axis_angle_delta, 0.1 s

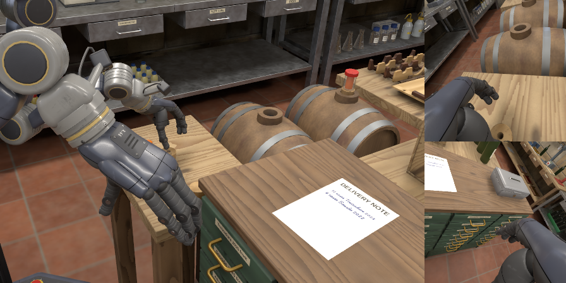R 537 -289 323, 0 0 -100, 100 0 0, 96, tips 15 -12 123, 21 106 124, 4 106 125, -13 107 122, -28 104 102. L 399 281 76, 32 -7 -94, -22 -98 0, 69, tips 15 -5 125, 24 -89 125, 6 -89 125, -10 -40 66, -21 -39 59. Base. Camera 696 -695 714, -16 83 -54, 98 21 3

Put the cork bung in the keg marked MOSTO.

right position: 0.0 0.0 0.0; rotation: -0.67 -0.74 0.06 0.1
left position: -1.5 -1.0 -0.1; rotation: 0.06 0.19 -0.98 2.7; gripper: 6.9; thumb: 0.0 0.0 -0.1; index: 0.0 0.0 0.0; middle: 0.0 0.1 0.0; ring: 0.0 0.0 0.0; little: -0.1 0.0 0.0
base: 0.0 0.0 0.0
